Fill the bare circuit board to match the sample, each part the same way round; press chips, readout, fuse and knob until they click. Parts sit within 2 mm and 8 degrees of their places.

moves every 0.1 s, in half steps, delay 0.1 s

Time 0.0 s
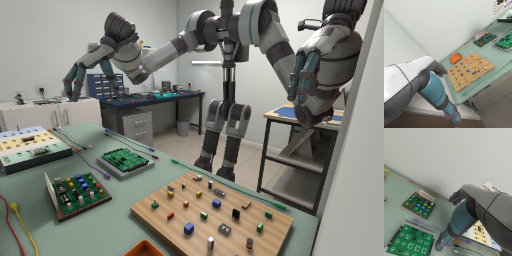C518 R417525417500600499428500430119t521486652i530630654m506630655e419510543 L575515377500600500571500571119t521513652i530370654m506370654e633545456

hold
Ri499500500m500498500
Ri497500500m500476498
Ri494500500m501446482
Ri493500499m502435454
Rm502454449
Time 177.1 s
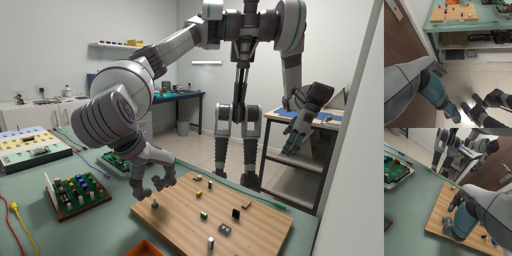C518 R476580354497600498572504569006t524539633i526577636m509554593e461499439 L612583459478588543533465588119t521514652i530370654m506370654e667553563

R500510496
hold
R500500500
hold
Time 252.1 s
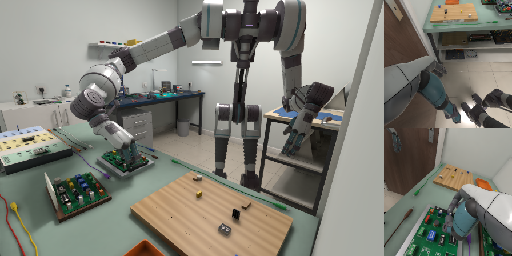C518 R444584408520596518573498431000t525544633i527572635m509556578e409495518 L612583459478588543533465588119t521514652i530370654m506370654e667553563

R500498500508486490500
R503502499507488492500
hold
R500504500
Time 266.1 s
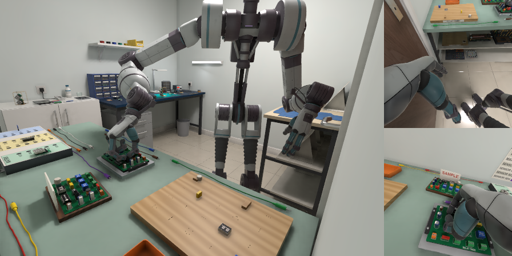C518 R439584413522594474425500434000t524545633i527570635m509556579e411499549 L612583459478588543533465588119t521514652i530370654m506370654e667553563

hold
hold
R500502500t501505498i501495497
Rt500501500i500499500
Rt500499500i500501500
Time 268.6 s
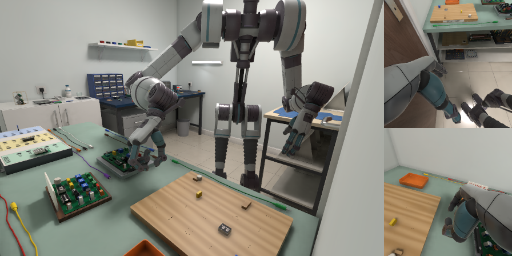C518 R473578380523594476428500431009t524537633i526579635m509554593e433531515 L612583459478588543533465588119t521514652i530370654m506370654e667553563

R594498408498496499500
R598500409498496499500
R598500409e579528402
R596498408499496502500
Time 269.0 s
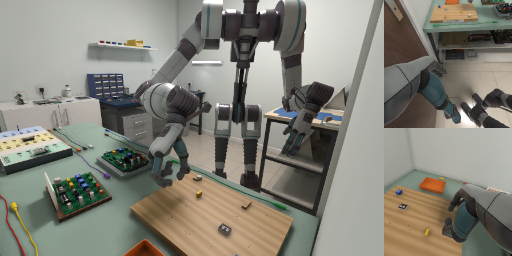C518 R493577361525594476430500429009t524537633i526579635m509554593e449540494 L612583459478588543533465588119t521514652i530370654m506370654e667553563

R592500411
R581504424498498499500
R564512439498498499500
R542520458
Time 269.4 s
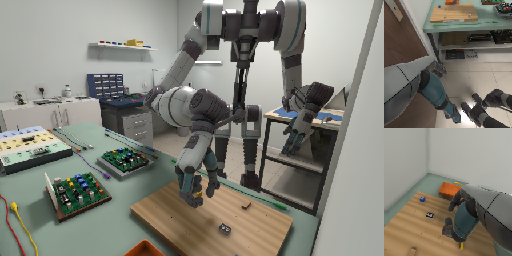C518 R511578344525594477431500427009t524537633i526579635m509554593e465542478 L612583459478588543533465588119t521514652i530370654m506370654e667553563

R527528474e525502480
R511528489
R503522497
R500512500498498499500
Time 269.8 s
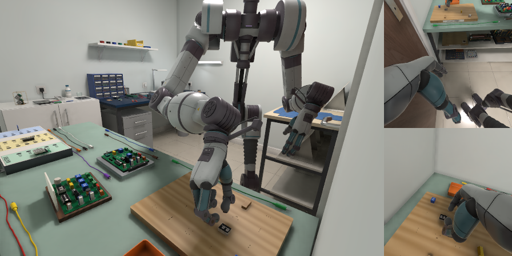C518 R516583339525594477432500427009t524537633i526579635m509554593e469543475 L612583459478588543533465588119t521514652i530370654m506370654e667553563

hold
R497502501500500500500
hold
hold
hold
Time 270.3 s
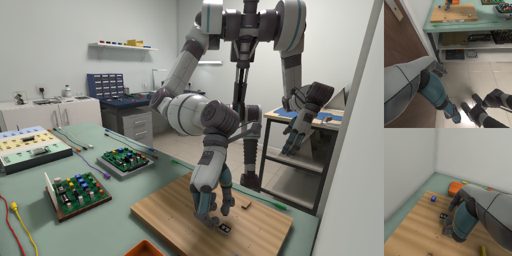C518 R516584339525594477432500427009t524537633i526579635m509554593e469543475 L612583459478588543533465588119t521514652i530370654m506370654e667553563

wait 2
R508506490
R514510482
R515514482
R509512488
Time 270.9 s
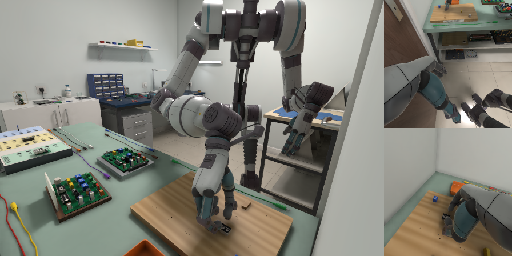C518 R518586337525594477432500427009t524537633i526579635m509554593e471543473 L612583459478588543533465588119t521514652i530370654m506370654e667553563

R504510495
R501506498t500503500i500499500
R500506500t500506500i500496500
R500506500
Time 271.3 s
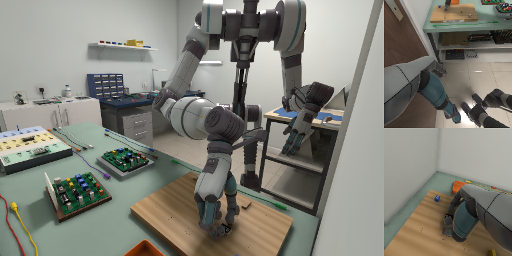C518 R518588336525594477432500427006t524540633i526578635m509554593e472543473 L612583459478588543533465588119t521514652i530370654m506370654e667553563

Ri500496500
Rt500498500i500496501
Ri500500501
Rt501503498i501497498m500500499
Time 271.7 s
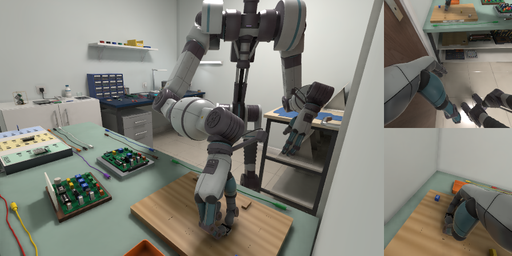C518 R518588336525594477432500427004t524540633i527574636m509554593e472543473 L612583459478588543533465588119t521514652i530370654m506370654e667553563

Rt501509497i501493496m500500496
R500500500t502512495i502490495
Rm500500496
Rm500500496
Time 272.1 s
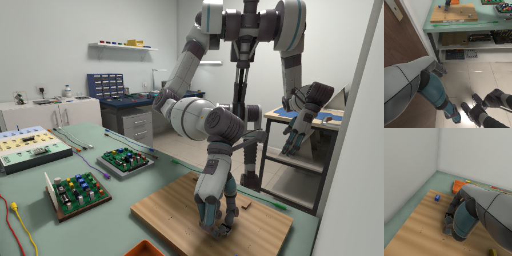C518 R518588336525594477432500427003t524540633i527574635m509554588e472543473 L612583459478588543533465588119t521514652i530370654m506370654e667553563

Rt501512495m500500496
Rm500500496
hold
R500498500m500500496
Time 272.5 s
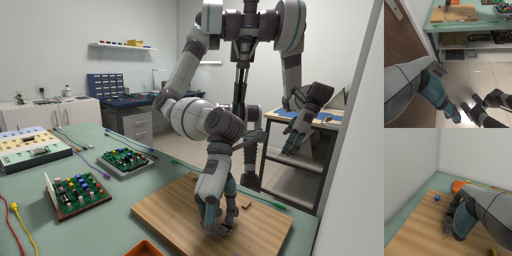C518 R518588336525594477432500427003t524541634i527574635m509554583e472543473 L612583459478588543533465588119t521514652i530370654m506370654e667553563

R500494500
R498490499m500501497
R498484499
R498472499
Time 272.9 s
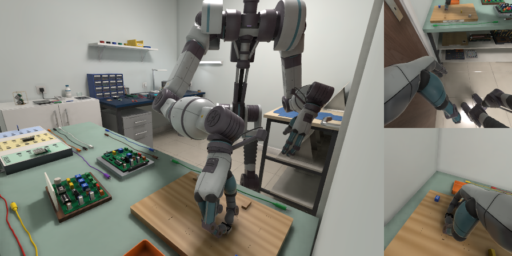C518 R518586336525594477432500427004t523541634i527574635m509555580e472543473 L612583459478588543533465588119t521514652i530370654m506370654e667553563

R494460504
R477454521e465488512
R452460539
R427474562
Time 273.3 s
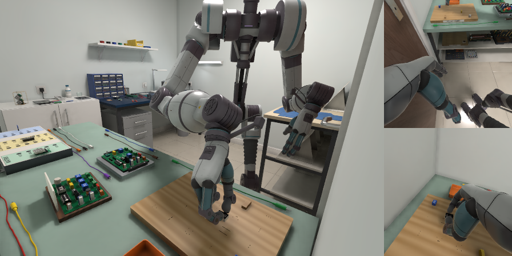C518 R514577340525594476432499427004t523541634i527574635m509555580e466541475 L613583458478588543533466588119t521514652i530370654m506370654e667553563

R412492577
R403500585e412488588
R401500584e410478589
R401502584e413470593
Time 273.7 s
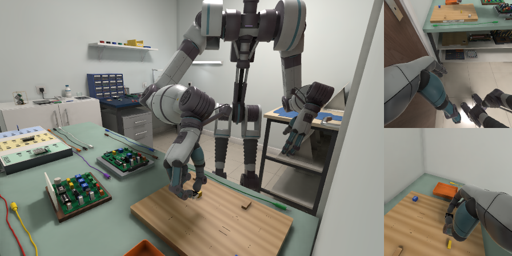C518 R495576356525594476432499427004t523541634i527574635m509555580e449539493 L612583459478588543533466588119t521514652i530370654m506370654e667553563

R403502585e416464594
R403500585e421456594
R403504585e423448594
R403500583e425440593
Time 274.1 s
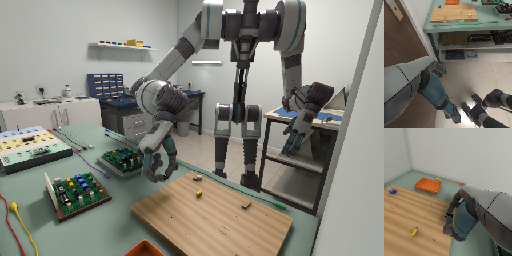C518 R475576373525594476432499427004t523541634i527574635m509555580e432531512 L612583459478588543533466588119t521514652i530370654m506370654e667553563

R402500582e426430591
R403502585e430422591
R401500584t503512494m500501499e432410585
R403500585e437400585
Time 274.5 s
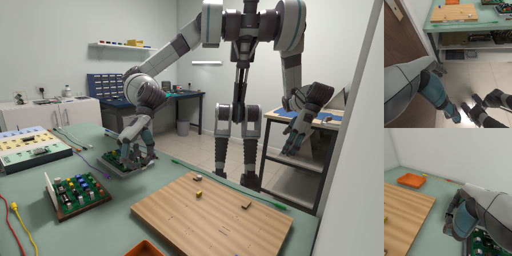C518 R455576390525594476432499426004t523541634i527574635m509556579e418515531 L612583459478588543533466588119t521514652i530370654m506370654e667553563

R403502583e441390574
R411500575e449388560
R419502569502502501500e457392550
R426502563e465396536
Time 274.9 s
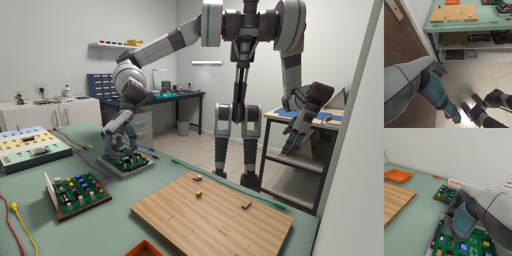C518 R437577406525594476432499427004t524541634i527574635m509556579e407493544 L612583459478588543533465588119t521514652i530370654m506370654e667553563

R430500559e463376513
R439504551e468382498
R455506538e480416496
R468508526e492458503
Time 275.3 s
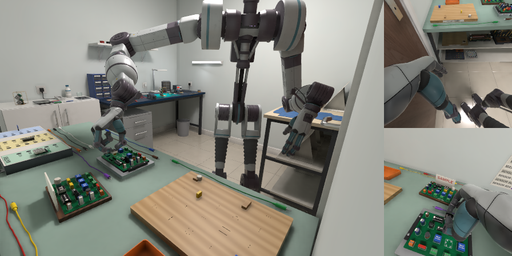C518 R425577416524594476432499427004t524541634i527574635m509556579e401471546 L612582459478588542533466588119t521514652i530370654m506370654e667553563

R480514518
R489506506
hold
hold
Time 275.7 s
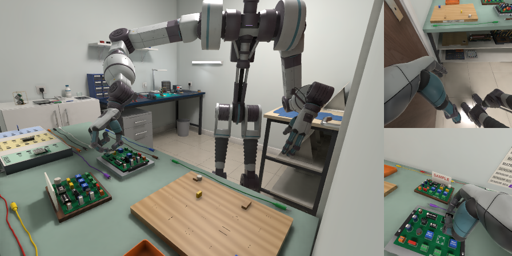C518 R422579419525594477432500427004t524541634i527574635m509556579e401470547 L612583459478588543533465588119t521514652i530370654m506370654e667553563

hold
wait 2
Ri501491496
hold
hold
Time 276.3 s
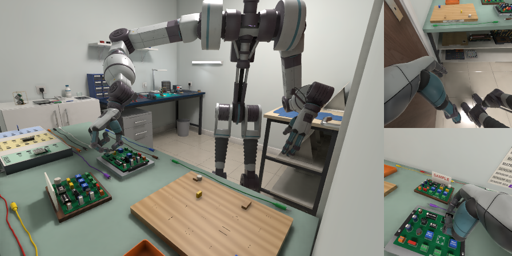C518 R422579419524594477432500427004t524541634i527574636m509556579e401470547 L612583459478588543533465588119t521514652i530370654m506370654e667553563

R503506499501504498500
R506514496501506498500
R506518496
R503516497
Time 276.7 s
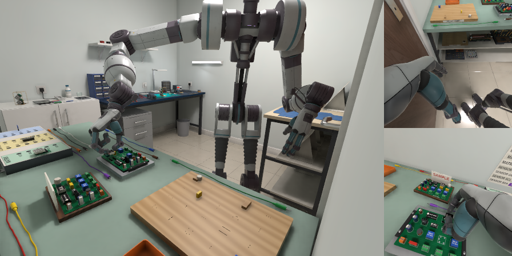C518 R423581418525594476430501429004t524541634i527574636m509556579e402475548 L612583459478588543533465588119t521514652i530370654m506370654e667553563

R503512499
R502510501
R500508500
R500506500e502506501
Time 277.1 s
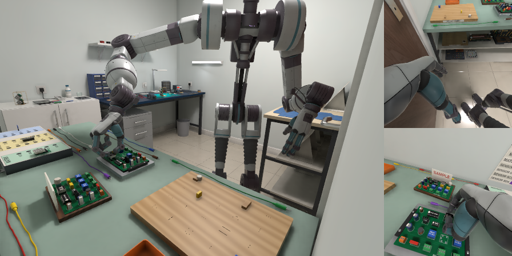C518 R423583418525594476430500429004t524541634i527574636m509556579e403478549 L612583459478588543533465588119t521514652i530370654m506370654e667553563

R500504500e500502500
R500504500e500502500
Re502506501
hold
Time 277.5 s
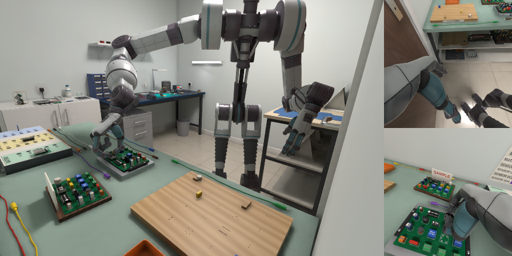C518 R423584418524594476430500429004t524541633i527574636m509556579e403478548 L612583459478588543533465588119t521514652i530370654m506370654e667553563

R500502500
hold
hold
R497502501498504499500
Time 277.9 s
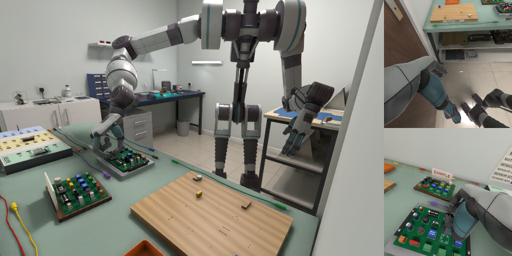C518 R423584418524594476430500429004t525541633i527574636m509556579e403479549 L612583459478588543533465588119t521514652i530370654m506370654e667553563

hold
R496502500500504500500
R496502499
hold
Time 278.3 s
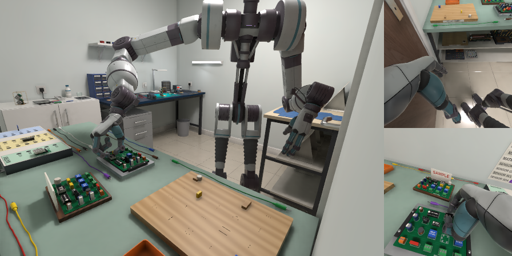C518 R423584418524594475428500430004t525541633i527574636m509556579e404480549 L612583459478588543533465588119t521514652i530370654m506370654e667553563

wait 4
R498502499
R500500500
R503500499
hold
R503500499
